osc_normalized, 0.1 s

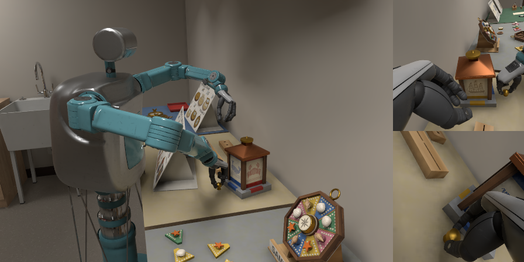R 480 -10 39, 0 0 -100, 69 73 0, 9, tips 15 30 124, 16 64 125, 6 44 66. L 487 223 252, -25 -43 -87, -87 50 0, 15, tips 15 -32 124, 21 -62 125, 4 -62 125. Base. Camera 566 -1136 648, -14 94 -32, 99 14 -4

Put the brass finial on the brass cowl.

[0.010, -0.051, 0.111, 0.000, -0.001, -0.101, 1.00, 0.000, 0.000, 0.000, 0.000, 0.000, 0.000, 0.000, 0.000, 0.000, 0.000, 0.000, 0.000, 0.000, 0.000, 0.000, 0.68, 0.000, 0.000, 0.000, 0.000, 0.000, 0.000, 0.000, 0.000, 0.000, 0.000, 0.000, 0.000]
